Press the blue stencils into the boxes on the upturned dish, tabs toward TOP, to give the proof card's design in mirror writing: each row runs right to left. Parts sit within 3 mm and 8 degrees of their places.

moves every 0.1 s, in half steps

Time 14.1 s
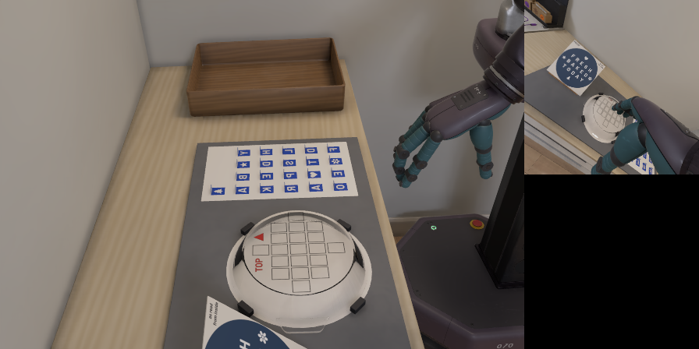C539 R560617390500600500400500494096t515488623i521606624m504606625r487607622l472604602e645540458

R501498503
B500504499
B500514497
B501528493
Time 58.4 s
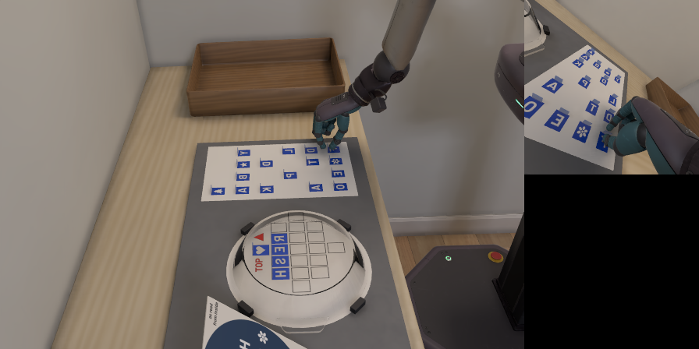C539 R531680497493600501401493510000t515537625i516557626m507543574r490540566l478539560e576545478

Rt500505500i500495500
Rt500505500i500495500
hold
Rt500504498i501495498l501500499
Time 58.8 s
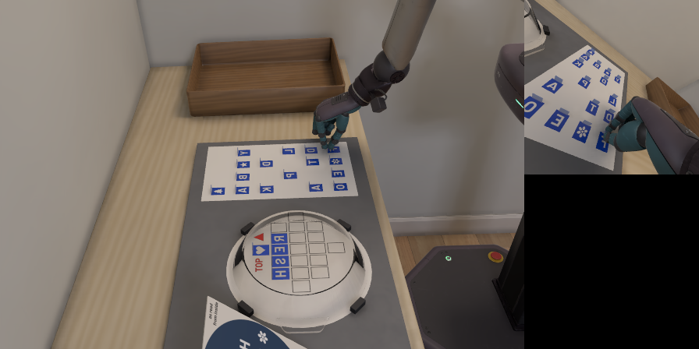C539 R531679497493600501401493510000t515540625i516553626m507543574r490540566l478539560e576545478

Rt501507497i502492497m500500497r500500497l501500497
R502496500i501493497
R502480500t501508498i501492498m500500497r500500497l501500497
R501462496m500500497r500500497l500500497
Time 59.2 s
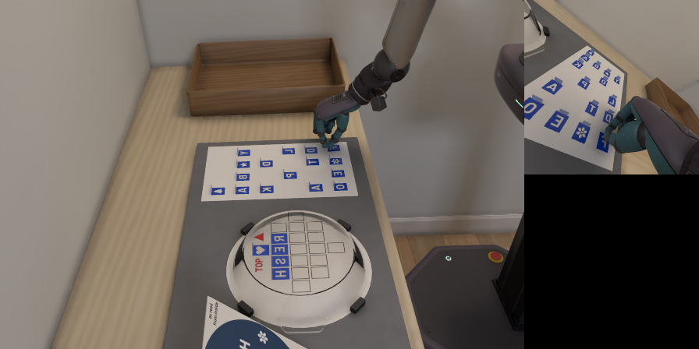C539 R531678497493600501401493510000t515541624i516553626m507544570r491540562l479539556e577545478

R493444480m500500497
R484436459m500500497r500500497l500500498
R468438430
R459448409m500500497r499501498l500501498
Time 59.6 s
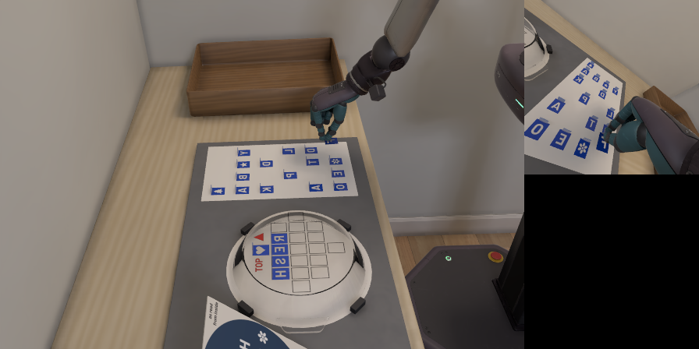C539 R527667488493600501401493510000t515540625i517551626m507544567r491540559l479539554e585537474

R452460395
R451470391
R452478389500502500500m500501499r500501499l500501499
R452482389
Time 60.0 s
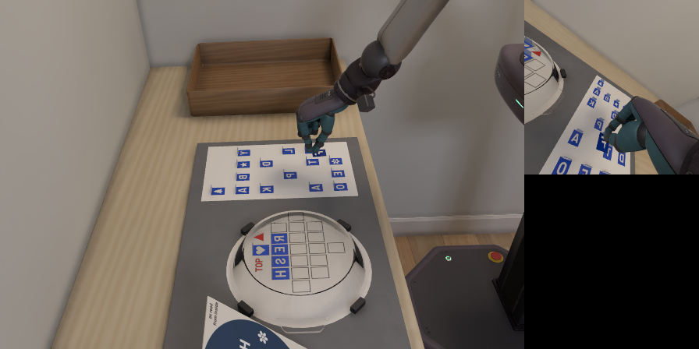C539 R518663469493600501401493511000t515540625i517551626m507544565r490542558l478541552e590536460

R452486389
R450488388
R450490388
R450492388
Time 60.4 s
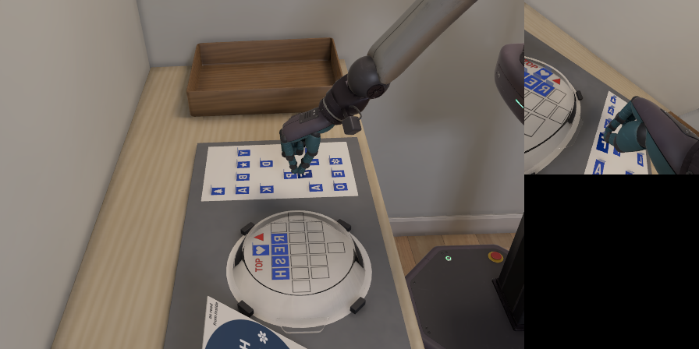C539 R509661449493600501401493511000t515540625i517551626m507545564r490542558l478541552e595541444

R452496389
R452498389
R454502396
R458504405
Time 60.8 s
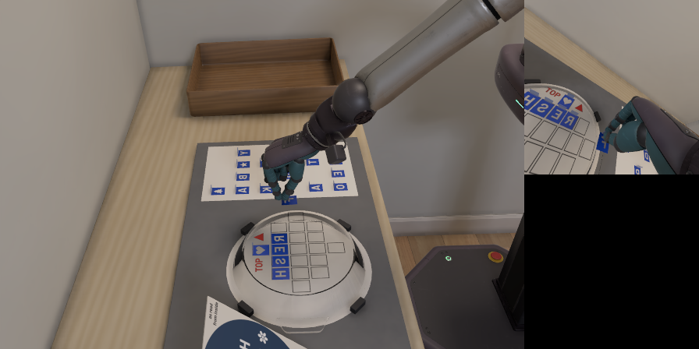C539 R501661430493600501401493511000t515540625i517551626m507545564r490542558l478541552e598551430

R467512426500502502500
R476518449
R488524472
R496522491
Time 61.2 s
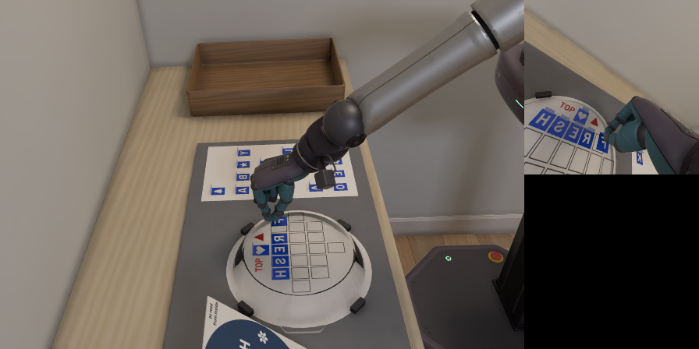C539 R496664421493600501401493512000t515540625i517551626m507545564r490542558l478541552e598560423

R500516498
hold
hold
hold
R501502504500502500500
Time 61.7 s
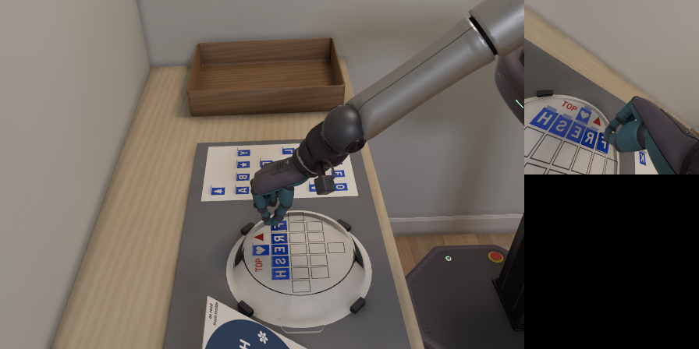C539 R496666420493600501401493512000t515540625i517551626m507545564r490542558l478541552e597562422

R500508506
R501514504t502509497i501494498
R501514504500502500500
R501510502
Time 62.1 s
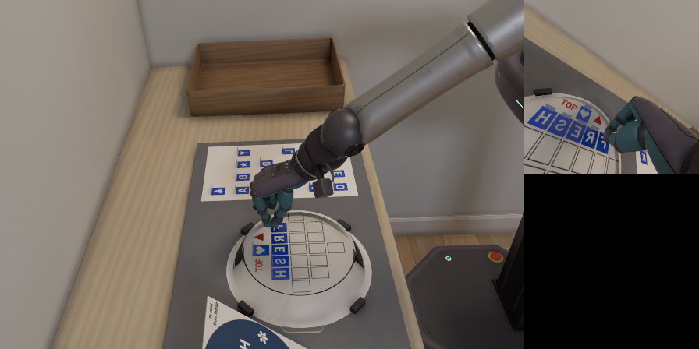C539 R496668421493600501401493514000t515540625i517551625m507545564r490542558l478541552e597564422

hold
R503506503
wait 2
R503506503t501505498i500497499
Rt500499500i500501500
Rt500498500i500502501
R503502503t500496500i499504501
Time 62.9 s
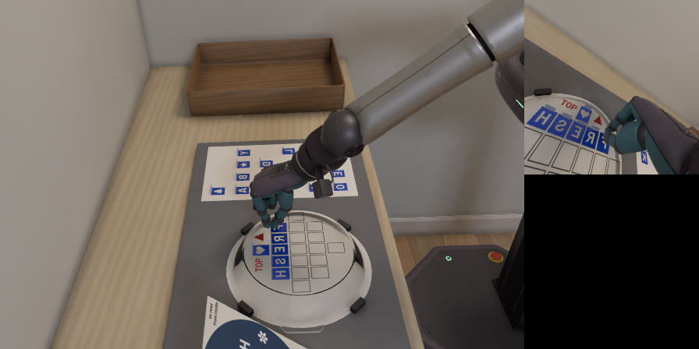C539 R496668421493600501401493514000t515539624i517552626m507545564r490542558l478541552e597564421

R503484503t500490500i498515501m500499502r500500502l500500502
R506466508t500489500i498513499m500499505r500498503
R519454532t500493500i499507499m500500506r500497504l501498505
R534460560t500501500i500500499r500498504l501499504
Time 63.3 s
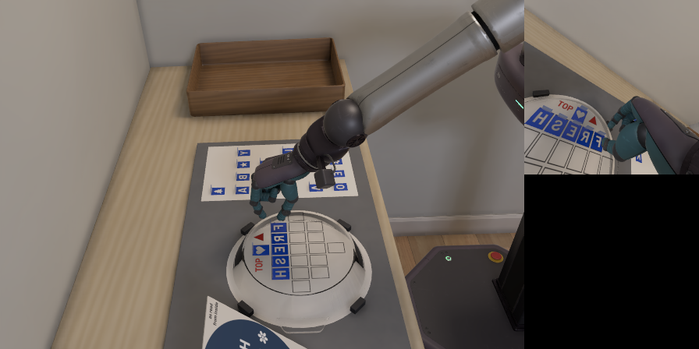C539 R497663423493600501401493514010t515529624i515563625m507544570r490539561l479539556e598560423

R551474591500498500500m499501503r500500502l500500503
R559486608t500503500i500498500r500500502l500500502
R565496619m500500502r500500502
R567502620500498500500t500501500
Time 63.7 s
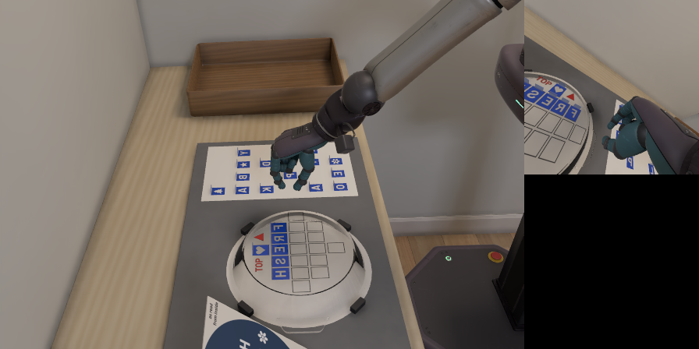C539 R507661442493600501401493513006t515532624i515561626m506544572r490539564l479539559e598547433

R567506620m500500501r500501501l500500501
R565508618m500499501r500501501
R565512618500498500500r500501501
R565518618m500499501e469472591
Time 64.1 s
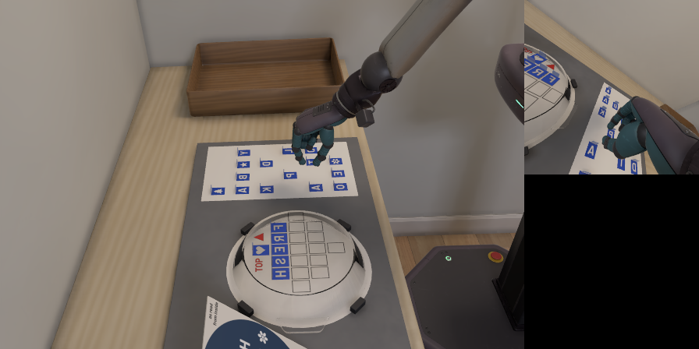C539 R519663463492600501401492512005t515533624i515561626m506543574r490540566l478539559e594538449

R565526618m500500501e465484590
R563536611499498498500e459498582
R555546594
R543554575
